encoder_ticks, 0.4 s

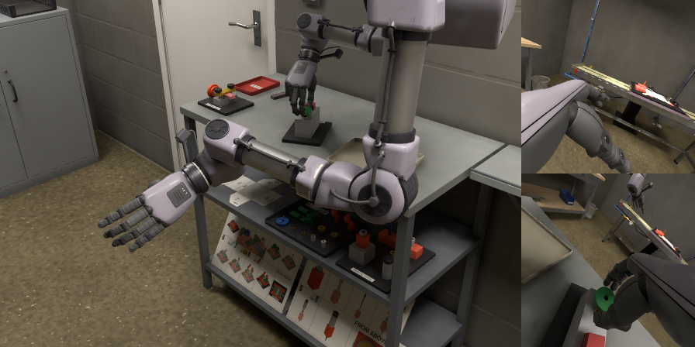R joints 18 27 75 63 -97 -91, 453 -375 102, -1 0 -100, 3 100 0, 48, tips 15 15 124, 23 78 125, 5 79 125, -11 40 66, -27 38 59. L joints -6 9 107 126 66 -47, 492 391 176, 81 27 -51, 24 -96 -12, 96, tips 15 12 123, 26 -105 124, 5 -106 125, -16 -106 122, -40 -102 103. Torso joints 647. Base. Camera -154 1020 734, 42 -76 -49, -89 -46 -4
2251,2359,2901,2769,946,1013,48,15,15,124,23,78,125,5,79,125,-11,40,66,-27,38,59,1976,2150,3267,3482,2804,1510,96,15,12,123,26,-105,124,5,-106,125,-16,-106,122,-40,-102,103,647,0,0,2048

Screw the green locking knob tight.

2174,2386,2994,2784,1074,1195,37,15,20,124,23,71,125,5,72,125,-12,40,65,-27,38,58,1975,2151,3268,3483,2804,1510,96,15,12,123,26,-105,124,5,-106,125,-16,-106,122,-40,-102,103,647,0,0,2048
